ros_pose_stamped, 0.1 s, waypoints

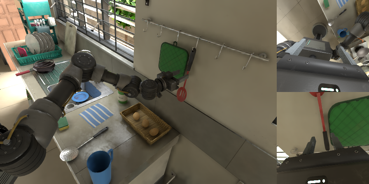R 571 -767 506, 61 -78 11, 79 61 -6, 50. L 315 -40 805, 0 0 -100, 0 -100 0, 110. Camera -162 -578 916, 80 3 -60, 8 -100 5
right_pose: {position: {x: 0.5710, y: -0.7672, z: 0.5064}, orientation: {x: 0.273, y: 0.610, z: -0.346, w: 0.658}}
right_gripper: {position: 0.0502}
left_pose: {position: {x: 0.3145, y: -0.0398, z: 0.8045}, orientation: {x: 1.000, y: 0.001, z: -0.001, w: 0.000}}
left_gripper: {position: 0.1100}

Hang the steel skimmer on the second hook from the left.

right_pose: {position: {x: 0.5576, y: -0.7472, z: 0.5377}, orientation: {x: 0.204, y: 0.641, z: -0.408, w: 0.617}}
left_pose: {position: {x: 0.3133, y: -0.0393, z: 0.8037}, orientation: {x: 1.000, y: 0.001, z: -0.001, w: 0.001}}
